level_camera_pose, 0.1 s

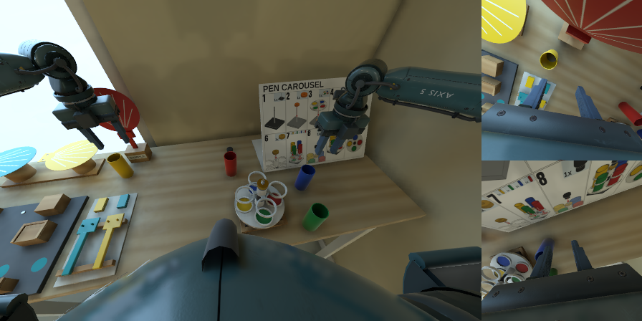R 261 336 359, -1 100 1, 100 0 9, 38. L -372 304 359, 1 100 0, 92 -1 39, 57. Base. Head -5 47. Camera 471, 0 73 68, 100 0 0
R565584340499600501600500509038 L407576340501600500592499539057 B500500500 E500500

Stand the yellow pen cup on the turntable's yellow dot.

L398579342500600501590499544057 E501500
